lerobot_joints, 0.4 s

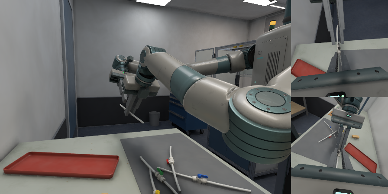R joints 75 8 -55 47 -74 93 -93, 709 61 187, -33 70 -63, 81 56 20, 18. L joints 60 35 -53 106 -116 77 -2, 693 101 143, 39 -44 -81, -84 -53 -11, 13. Torso joints 708. Base. Camera 559 736 308, 11 -98 -15, -99 -11 3
{"right_j1.pos": 74.7, "right_j2.pos": 7.5, "right_j3.pos": -55.3, "right_j4.pos": 46.7, "right_j5.pos": -73.6, "right_j6.pos": 92.6, "right_j7.pos": -92.7, "right_grip.pos": 14, "left_j1.pos": 59.7, "left_j2.pos": 35.2, "left_j3.pos": -52.7, "left_j4.pos": 105.6, "left_j5.pos": -116.0, "left_j6.pos": 77.3, "left_j7.pos": -2.1, "left_grip.pos": 10, "t1.pos": 708.2, "forward.pos": 0.0, "left.pos": 0.0, "turn_left.pos": 0.0}

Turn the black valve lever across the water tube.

{"right_j1.pos": 72.6, "right_j2.pos": 7.0, "right_j3.pos": -53.9, "right_j4.pos": 44.4, "right_j5.pos": -72.2, "right_j6.pos": 92.2, "right_j7.pos": -98.9, "right_grip.pos": 14, "left_j1.pos": 59.6, "left_j2.pos": 35.2, "left_j3.pos": -52.7, "left_j4.pos": 105.6, "left_j5.pos": -116.0, "left_j6.pos": 77.3, "left_j7.pos": -2.1, "left_grip.pos": 0, "t1.pos": 708.3, "forward.pos": 0.0, "left.pos": 0.0, "turn_left.pos": 0.0}
